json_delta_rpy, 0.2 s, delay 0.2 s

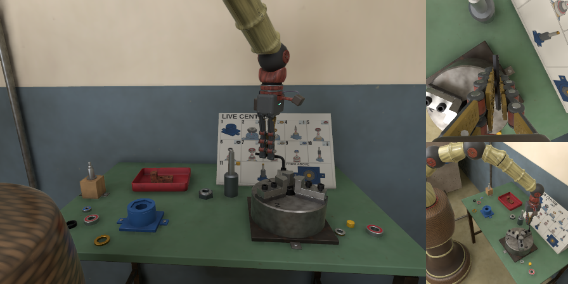R 678 -366 919, 0 0 -100, 93 -36 0, 6. Base. Camera -81 -373 1168, 93 22 -28, 23 -97 -1

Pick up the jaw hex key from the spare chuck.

{"arm": {"position": {"x": -1.0, "y": -8.0, "z": 7.7}, "rotation": {"roll": 0.2, "pitch": 0.0, "yaw": -6.5}, "grip": 0.00}}
